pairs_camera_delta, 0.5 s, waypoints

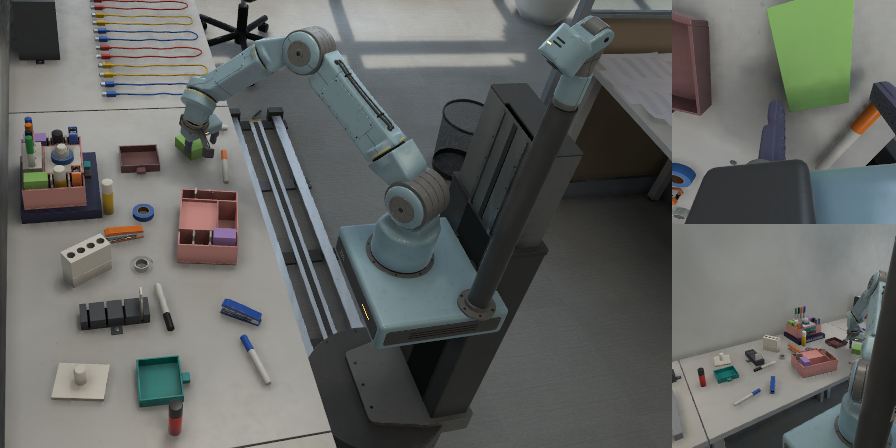R -387 -200 2008, -30 59 75, 72 -38 58, 71. Base. Camera 1313, 16 -72 -67

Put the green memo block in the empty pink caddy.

position x=-3 y=+14 z=+21 rotation rx=+0.1 ry=-0.1 rz=+0.1 | base forward=+0 left=+0 turn_left=+0.0
